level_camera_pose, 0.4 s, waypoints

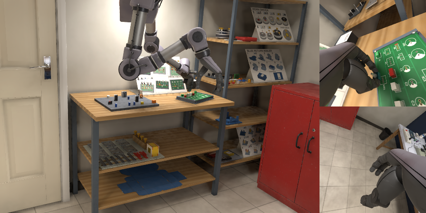R 216 281 1316, -21 98 -5, 98 21 -1, 60, tips 15 9 125, 24 84 126, 5 84 125, -14 85 122, -36 84 110. L 247 501 2280, -1 100 2, -42 2 -91, 4, tips 14 -33 124, 21 -59 126, 5 -45 63, -12 -43 55, -28 -41 51. Base. Camera 564, 2 27 96, 100 -6 0
R554570579479598495598521499060t500500500i500500500m500500500r500500500l500500500 L562625820499600502458502409004t500500500i500500500m500500500r500500500l500500500 B500500500

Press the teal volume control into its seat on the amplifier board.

Rm500499500r500501500 L562629820500600502458502409000t505479493i498521491
